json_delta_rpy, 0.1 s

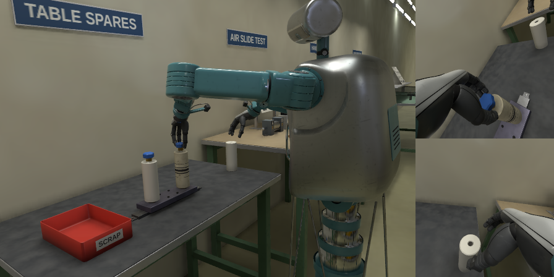R 587 -258 187, 22 39 -90, 87 -49 0, 80, tips 15 -1 124, 21 94 125, 4 94 125. L 575 161 219, 0 0 -100, -91 42 0, 46, tips 15 -16 124, 21 -77 125, 4 -78 125. Camera -267 1068 472, 60 -77 -19, -79 -61 -5

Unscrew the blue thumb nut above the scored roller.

{"left": {"position": {"x": 0.2, "y": 0.1, "z": 0.8}, "rotation": {"roll": 0.4, "pitch": 0.0, "yaw": -8.0}, "grip": 0.49}}
